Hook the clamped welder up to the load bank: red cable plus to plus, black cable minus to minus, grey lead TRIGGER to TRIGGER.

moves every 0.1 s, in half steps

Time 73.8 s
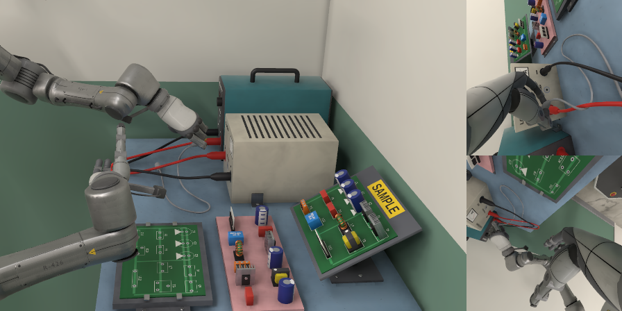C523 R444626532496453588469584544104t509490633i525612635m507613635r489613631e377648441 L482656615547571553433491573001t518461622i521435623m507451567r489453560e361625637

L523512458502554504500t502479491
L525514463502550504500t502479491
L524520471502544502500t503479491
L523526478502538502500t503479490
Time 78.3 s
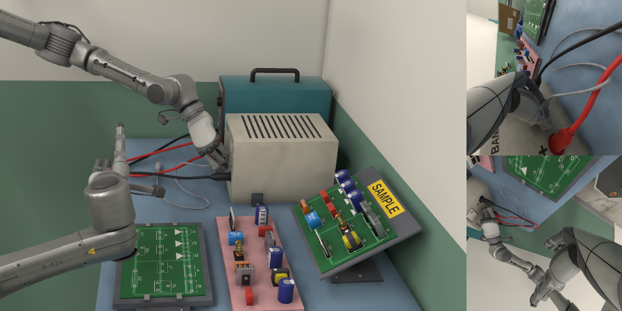C523 R443626533495453588469584544104t509490633i525612635m507613635r489613631e377648441 L498668607560577521484486598002t518460621i519434623m507451568r489453560e385600641

L512496497t505464479
L504498496t505464479
L498498498t505464479
L496498498t505464479
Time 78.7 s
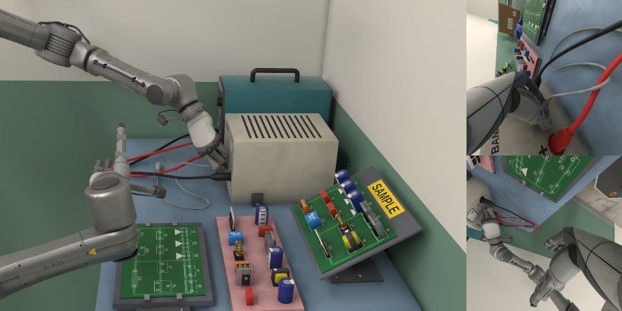C523 R444626532496453588469584544104t509490633i525612635m507613635r489613631e377648441 L498668607560577521483486598001t518460621i519434623m507451568r489453560e385600642

Lt504472486i506528483
Lt501490496i502511495
L500498496t500501500i500500499
Li500499500
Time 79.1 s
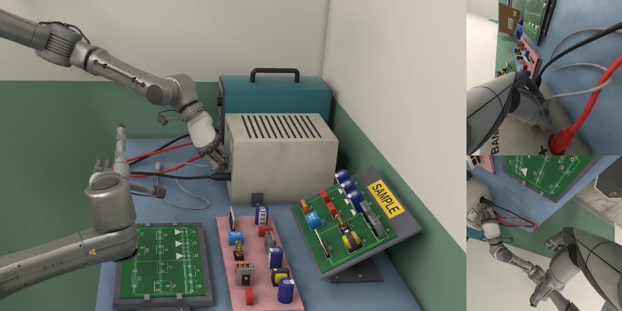C523 R444626532496453588469584544104t509490633i525612635m507613635r489613631e377648441 L498668607559578521483486598003t518462622i519434623m507451568r489453560e385600642

Lt500501500i500498500
L498492498
L494488497t500502500i500497500
L488478497t499503500i499497500
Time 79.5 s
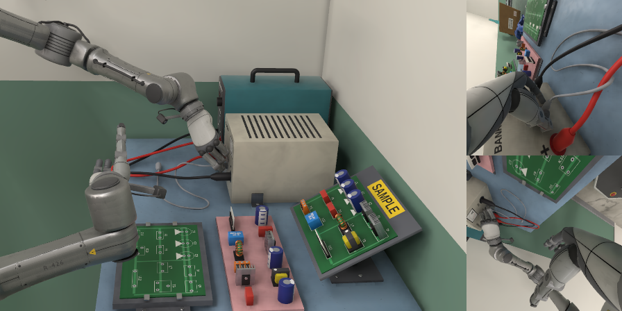C523 R444626532496453588469584544104t509490633i525612635m507613635r489613631e377648441 L497666607559578521483486598006t517464622i519431623m507451568r489453560e384600642

L478472495500494500500t500501500i500499500
L468466500500484498500t499505500i499497500m500501504r500502504
L459468505500474498500t499505500m500501506r500501506
L452474511498462496500t499505500m500500506r500501506
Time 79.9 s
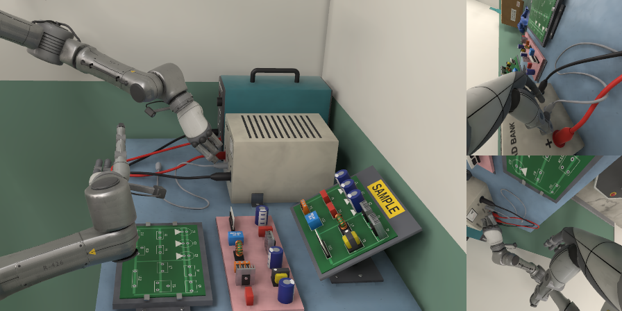C523 R443626532495453588469584544104t509490633i525612635m507613635r489613631e377648441 L492661607557577527473486595012t517468622i518428623m507452572r489455564e378601647

L448484516499452494500i500500501m500500506r500501506
L447496520499448494500m500501506
L449504522501446492500r500501503
L449514524501444492500m500500502r500501502
